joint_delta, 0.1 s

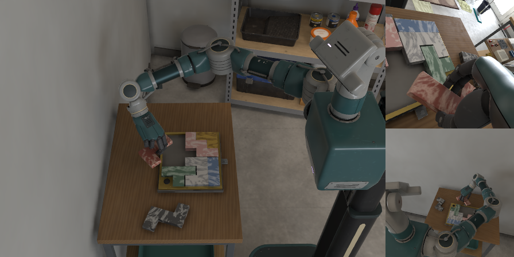R joints 84 39 -96 59 126 -91 -113, 565 -203 100, 1 2 -100, -64 77 0, 33, tips 15 22 124, 24 70 125, 6 70 125, -10 42 56, -22 41 51. Torso joints 730. Base. Camera 438 767 1241, 0 -68 -74, -100 1 -1

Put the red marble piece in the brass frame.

R506473476491453415350485t502524493i499488497m500488496r500500500l501499501 B500500500
